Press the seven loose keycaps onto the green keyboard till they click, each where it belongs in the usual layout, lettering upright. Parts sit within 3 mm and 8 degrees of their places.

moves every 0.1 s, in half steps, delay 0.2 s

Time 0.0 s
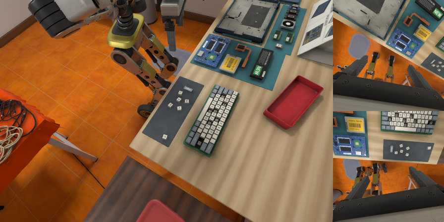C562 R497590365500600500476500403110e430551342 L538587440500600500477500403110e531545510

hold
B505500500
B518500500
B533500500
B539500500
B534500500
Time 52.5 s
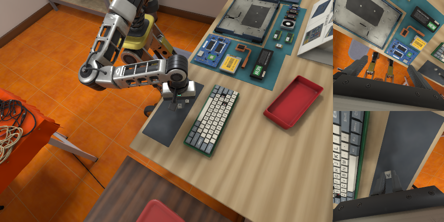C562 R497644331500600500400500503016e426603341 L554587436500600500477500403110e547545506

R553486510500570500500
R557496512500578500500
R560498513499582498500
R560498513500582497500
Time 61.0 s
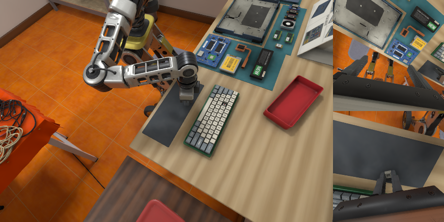C562 R504651339500600500510500600016e432601338 L554587436500600500477500403110e547545506

R518456497500526500500
R530464493500546500500
R541476491500564500500
R550486490500578500500
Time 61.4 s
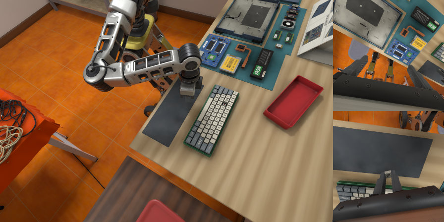C562 R507642338500600500523500597016e434599337 L554587436500600500477500403110e547545506

R554494489500586500500e557370482
R556498488500588500500
R557502489500588497500
R559502488500588497500
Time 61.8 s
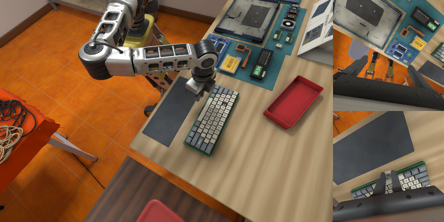C562 R517639336499600500573501568016e444578332 L554587436500600500477500403110e547545506

R559500488500590500500
R557500489500590500500
R554502489499586498500
R547504489499576498500e552488513
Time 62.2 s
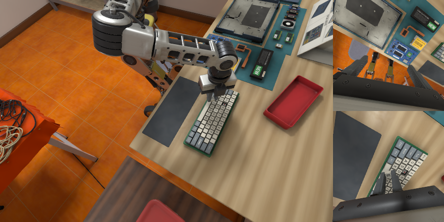C562 R530639333499600500600501508016e460560334 L554587436500600500477500403110e547545506

R541506491500562500500e544496512
R528506494500544500500
R518504497500528500500
R508504497500514500500
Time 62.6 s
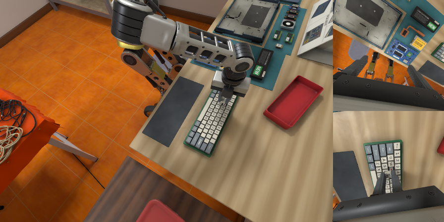C562 R539641331500600500591500458016e473557337 L554587436500600500477500403110e547545506

R502504499
hold
R498502501
R500502500
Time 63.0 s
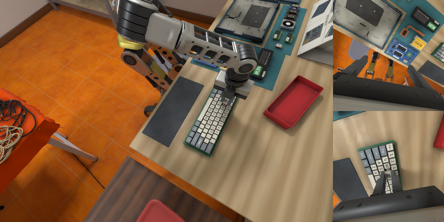C562 R541641331500600500586500449016e476556338 L554587436500600500477500403110e547545506

hold
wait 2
R500508500
R500514500
R499516498
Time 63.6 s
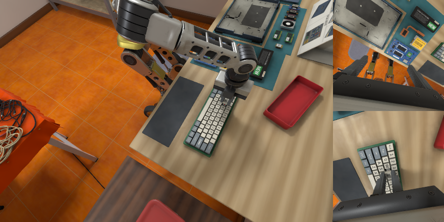C562 R541642331500600500586500450016e476556338 L554587436500600500477500403110e547545506

R499512498
R500508500
R500504500499502498510
R500502500499502498505
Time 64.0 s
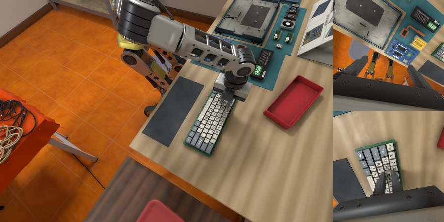C562 R541644331499600500586500450016e477557338 L554587436500600500477500403110e547545506

R500500500500500500500
hold
hold
hold
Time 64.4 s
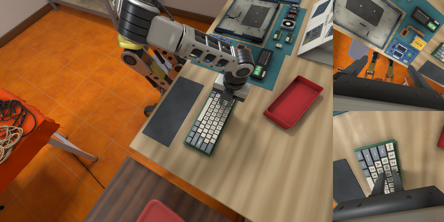C562 R541645331500600500586500449021e477557338 L554587436500600500477500403110e547545506

hold
hold
R500496500
R500492500500500500479
R501492502
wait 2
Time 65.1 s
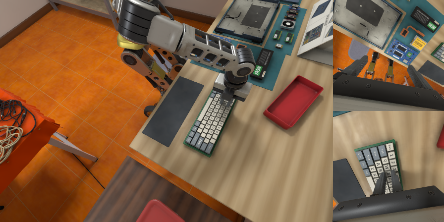C562 R541644331500600500586500449000e476557338 L554587436500600500477500403110e547545506

R500502500
R500508500
R500514500
R499518498
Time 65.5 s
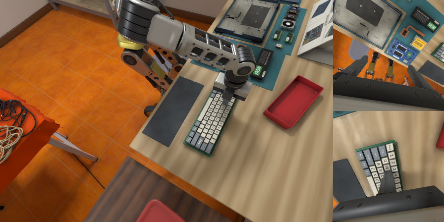C562 R541644331500600500586500449000e477557338 L554587436500600500477500403110e547545506

R499520498
R499520498
R499520498
hold
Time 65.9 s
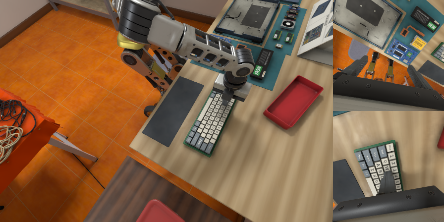C562 R541645331500600499586499449000e477557338 L553587436500600500477500403110e547545506

hold
R499500498
R499482498503500500540
R497468500502500499540
R497460502499500498540
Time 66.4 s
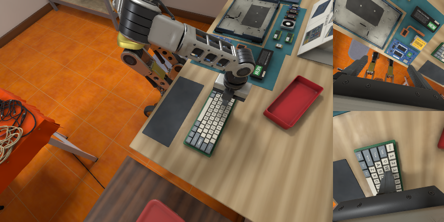C562 R541645331500600500586500449000e477557338 L554588436500600500477500403110e547545506

R492452506498500501540
R484438509500500500540e465484497
R469424519500500500540e445484494
R457420525e436484495
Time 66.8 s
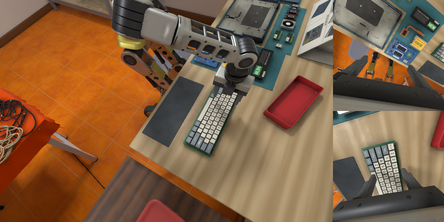C562 R540637332500600500586500449070e474554338 L554587436500600500477500403110e547545506

R452426529e436492495
R452440529
R461458522
R474474515
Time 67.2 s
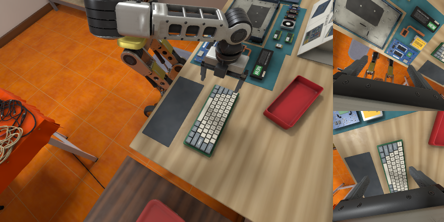C562 R531619337501600499586499449110e461552337 L554587436500600500477500403110e547545506

R486488508
hold
hold
hold
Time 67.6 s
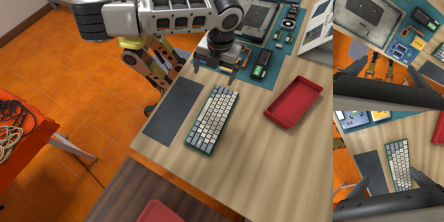C562 R526614340500600500586500449110e454552337 L554587436500600500477500403110e547545506

hold
hold
hold
hold
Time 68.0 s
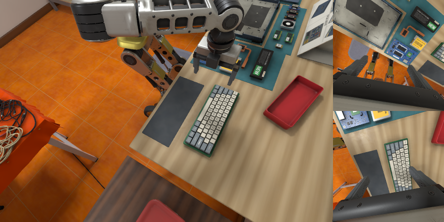C562 R526614340500600500586500449110e454552337 L554587436500600500477500403110e547545506

hold
hold
hold
hold
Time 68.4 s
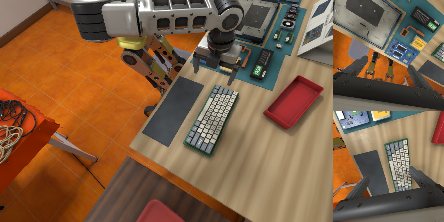C562 R526614340500600500586500449110e454552337 L554587436500600500477500403110e547545506

done
